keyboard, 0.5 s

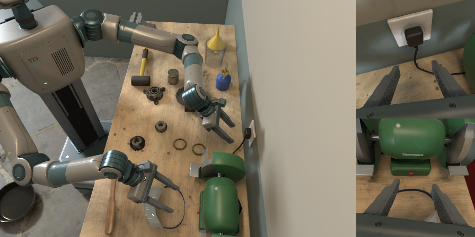R -25 883 276, 66 73 -17, -24 0 -97, 70. L 219 899 559, 63 76 -14, -20 -1 -98, 70. Camera 1034, 0 82 58, 100 0 0

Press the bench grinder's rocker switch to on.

R> r1 L> a9 r12 w2
